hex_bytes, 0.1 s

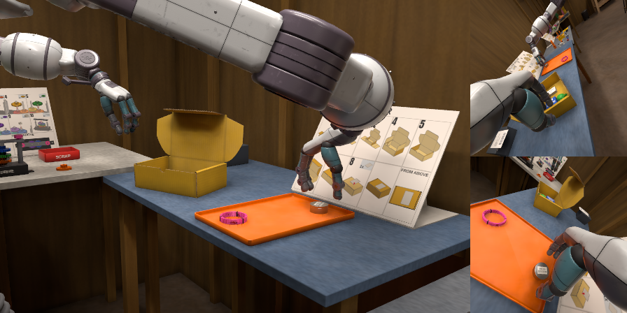R 216 294 1128, 4 100 2, -62 1 79, 81, tips 22 4 154, 30 104 155, 6 106 155. L -360 188 1476, 21 98 0, -83 17 53, 20, tips 21 -38 153, 30 -78 154, 6 -78 154. Base. Camera 362, 0 19 98, 100 0 0

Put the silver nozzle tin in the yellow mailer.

80580286E8008008006AE8018297FE8007F38008007D4800800800800800800800D4B800800800800800800800800800800800800
